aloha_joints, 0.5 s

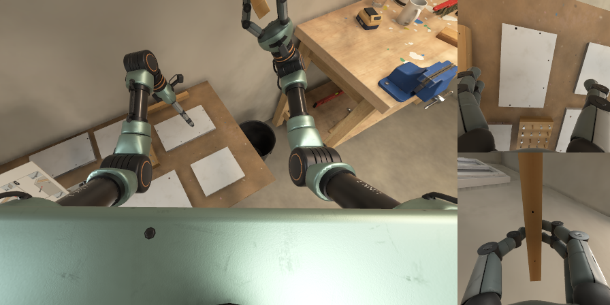R joints 35 -6 63 139 -80 -79, 605 -52 519, 3 57 82, 14 -81 57, 17, tips 0 -18 145, 12 17 146, -12 16 146. L joints 31 3 75 18 -103 40, 585 194 128, 4 -27 -96, -81 -58 13, 126, tips 0 89 136, 12 -87 138, -12 -88 138. Torso joints 765. Base. Camera 116 1 744, 42 0 -91, 1 -100 0
[0.544, 0.044, 1.309, 0.318, -1.805, 0.698, 1.00, 0.000, 0.089, 0.136, 0.012, -0.087, 0.138, -0.012, -0.088, 0.138, 0.615, -0.105, 1.105, 2.434, -1.392, -1.387, 0.14, 0.000, -0.018, 0.145, 0.012, 0.017, 0.146, -0.012, 0.016, 0.146, 0.765, 0.000, 0.000, 0.000]

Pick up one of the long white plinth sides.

[0.525, -0.030, 1.224, 0.001, -1.744, 0.562, 1.00, 0.000, 0.089, 0.136, 0.012, -0.088, 0.138, -0.012, -0.088, 0.138, 0.615, -0.105, 1.105, 2.434, -1.392, -1.387, 0.02, 0.000, 0.016, 0.126, 0.012, -0.012, 0.132, -0.012, -0.012, 0.131, 0.765, 0.000, 0.000, 0.000]
